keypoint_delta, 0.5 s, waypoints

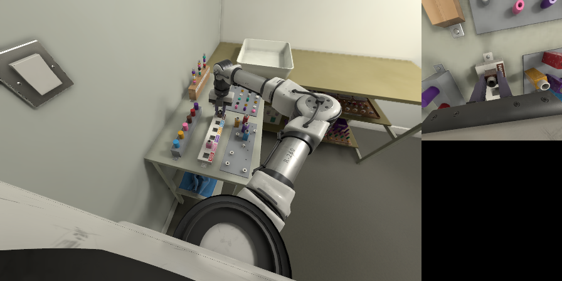R 49 495 561, 0 100 1, 96 0 -27, 24. Camera 543, 0 79 61, 100 0 0

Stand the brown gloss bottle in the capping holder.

R500500500486499504515499496
